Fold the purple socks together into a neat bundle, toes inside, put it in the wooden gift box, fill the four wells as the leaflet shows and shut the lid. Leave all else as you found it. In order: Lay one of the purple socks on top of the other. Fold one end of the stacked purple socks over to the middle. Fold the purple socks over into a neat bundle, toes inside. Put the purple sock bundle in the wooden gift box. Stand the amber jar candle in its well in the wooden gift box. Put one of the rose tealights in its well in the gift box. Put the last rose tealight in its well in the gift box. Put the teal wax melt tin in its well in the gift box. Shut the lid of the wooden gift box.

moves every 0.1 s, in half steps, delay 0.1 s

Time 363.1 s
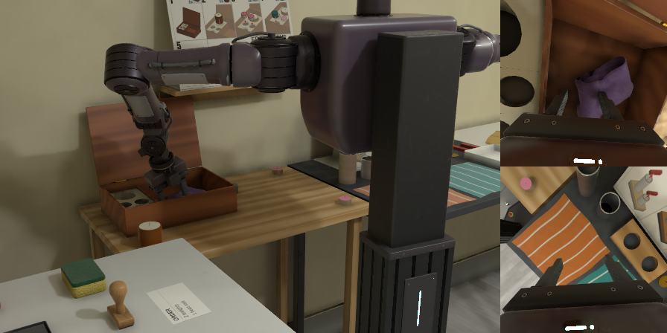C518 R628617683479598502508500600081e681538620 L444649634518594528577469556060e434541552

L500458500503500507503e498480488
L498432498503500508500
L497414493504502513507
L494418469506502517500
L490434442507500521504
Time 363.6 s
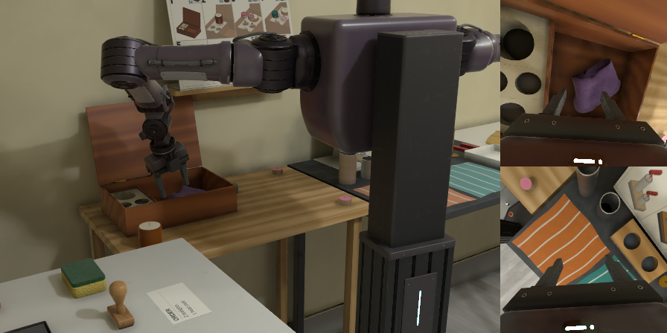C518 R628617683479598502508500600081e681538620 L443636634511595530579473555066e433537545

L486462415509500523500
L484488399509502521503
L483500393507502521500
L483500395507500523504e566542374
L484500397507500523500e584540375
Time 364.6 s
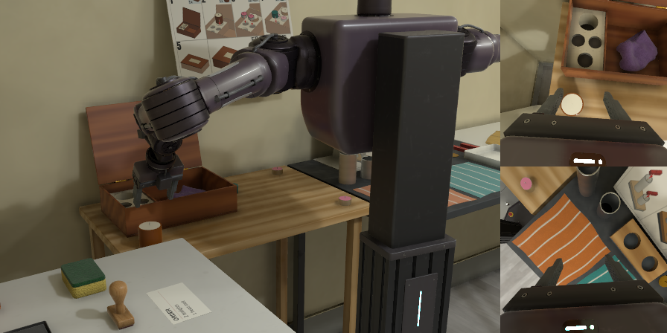C518 R628617683479598502508500600081e681538620 L436629584475587544586498552077e468549483

L495512479e509480491
Le500494500
L500500498
hold
L500498498500500502500
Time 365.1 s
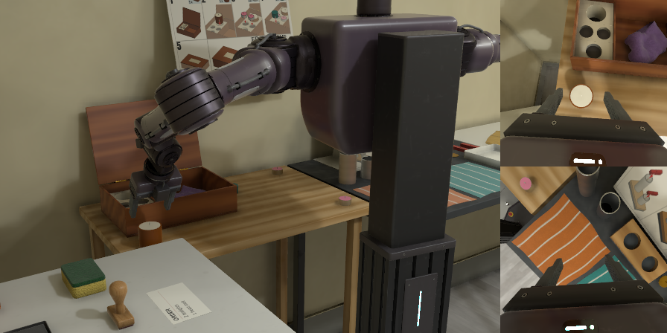C518 R628617683479598502508500600081e680538620 L435632579474586544586500551080e472545480

hold
hold
L500514498
L498526498500502498496e482494510
L496536497
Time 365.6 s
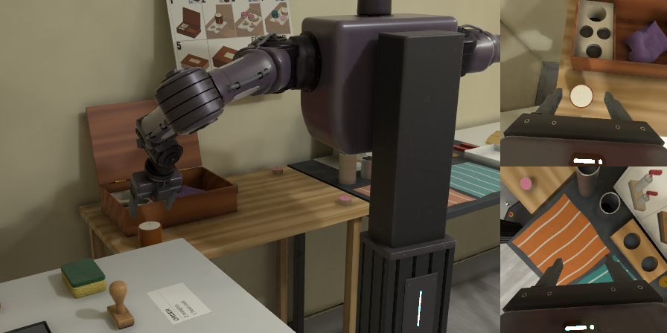C518 R628617683479598502508500600081e680538620 L435633579473586544586501552080e472545480

L498540498500500500494
L498536500
L498526498
L498514498
hold
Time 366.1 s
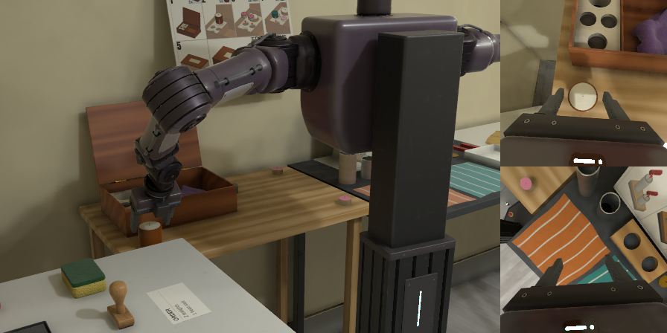C518 R628617683479598502508500600081e680538620 L434642579474586544586500551074e467545483

hold
L502498498500500500478
hold
hold
hold
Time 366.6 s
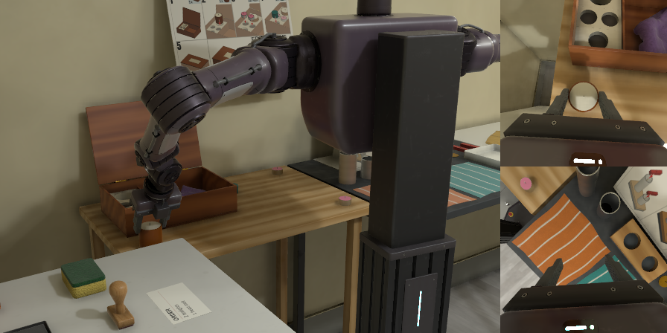C518 R628617683479598502508500600081e680538620 L434643579474586544586500551057e466545484

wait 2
L500480498
L500458500e516494486
L499432504502500500500e525494483
L497410508e520488489
Re500496502 L491404521e494492501
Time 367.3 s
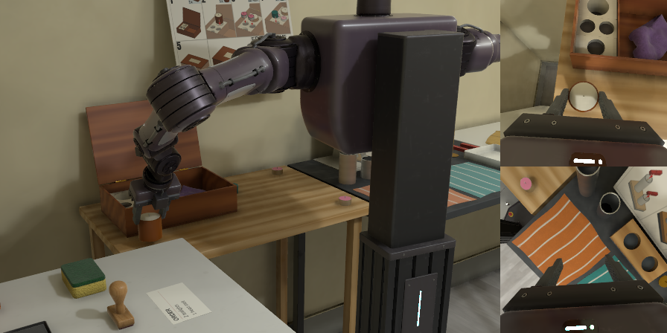C518 R628617683479598502508500600081e680538620 L434635579474586544586500551057e470544481

L484414542e467498520
L470444568e430502553
L461482587e406504576
L456496599e406500594
L458502599e416496595
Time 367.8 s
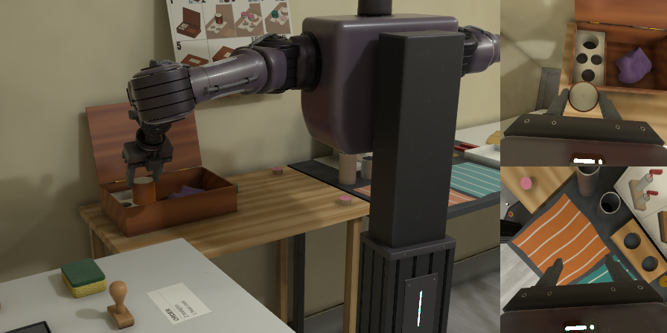C518 R628617683479598502508500600081e680538620 L428617594474586544586500551057e458543490

L463504592e430490593
L468504582e447492589
L475502563
L482498542
L494498517
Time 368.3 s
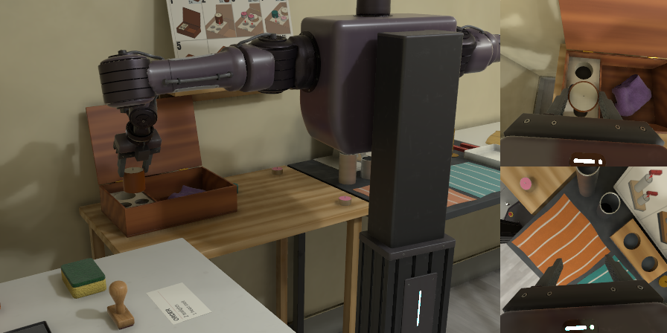C518 R628617683479598502508500600081e681538620 L418619618474586544586500551057e440541514

hold
hold
hold
L500498498
L495498507
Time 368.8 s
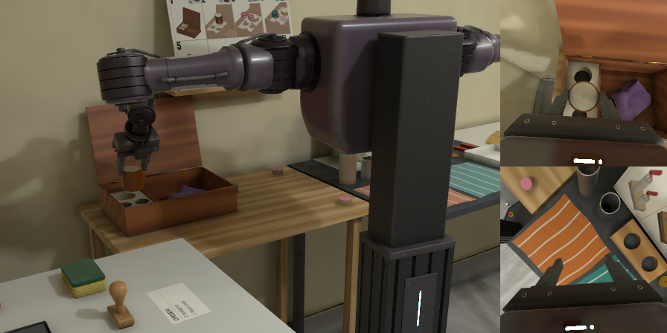C518 R628617683479598502508500600081e681538620 L417619620474586545586500551057e439541517

L485498522
L477500535
L471504544
L471506544
L475508537
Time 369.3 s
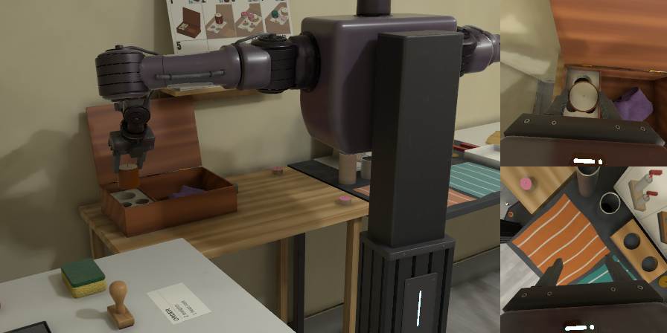C518 R628617683479598502508500600081e681538620 L412620628474586544586500551057e436540525

L482512526
L490518513
L495520503
L500522500
L500522498
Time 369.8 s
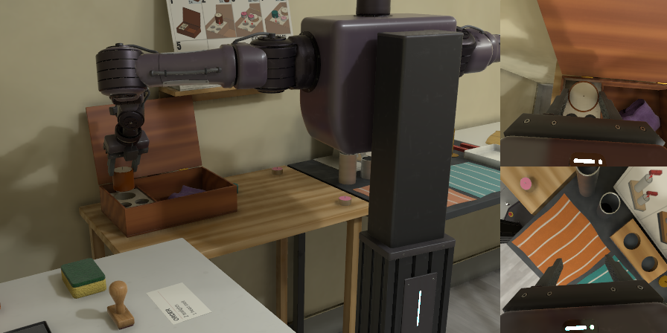C518 R628617683479598502508500600081e681538620 L407625635474586544586500551057e434540533

L500516498
L502512498
L502508498
L502506498
L502508498
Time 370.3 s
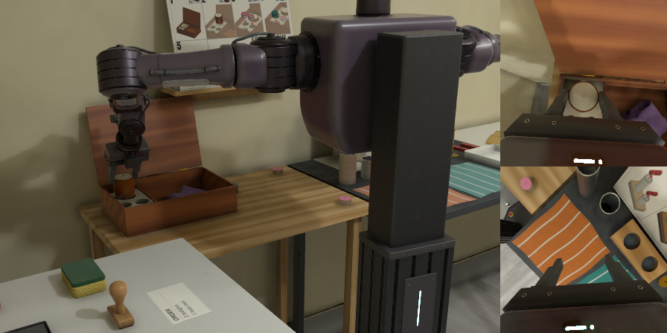C518 R628617683479598502508500600081e681538620 L407630635474586544586500551057e434541535

L500514498
L500520498
L501526496
L502528498
L502526498
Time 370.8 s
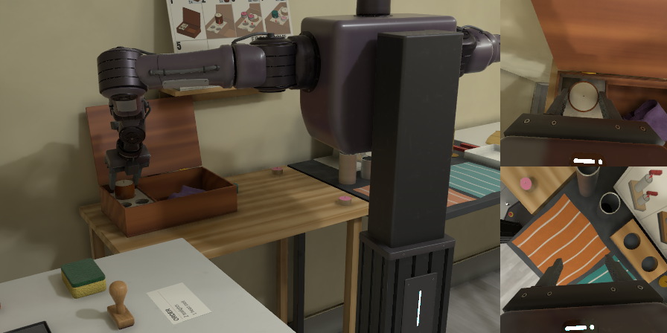C518 R628617683479598502508500600081e681538620 L407635635474586544586500551057e434542537

L500518498
L501512496500500500511
hold
hold
hold
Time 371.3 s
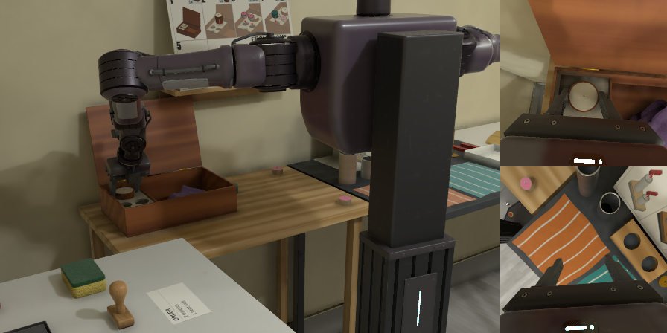C518 R628617683479598502508500600081e681538620 L407640635474586545586500551057e434543538

hold
hold
hold
hold
L500480498
L504458499
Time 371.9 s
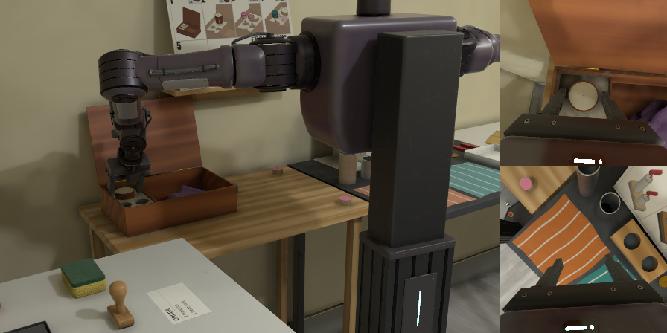C518 R628617683479598502508500600081e681538620 L407640635474586544586500551068e434543538

L516436500498502500500
L534426501498506500500
L566448503496514499500
L596478506492520501500e496490514
L608496509492520501500e496490528
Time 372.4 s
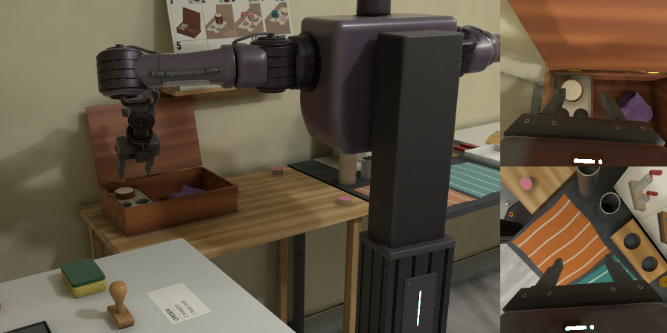C518 R628617683479598502508500600081e681538620 L418626635477587544590501544068e434540533

L610500509492520499497
L610502506490522499497
L610500508492522501500
L610500508492522501500
L610500506492522499500
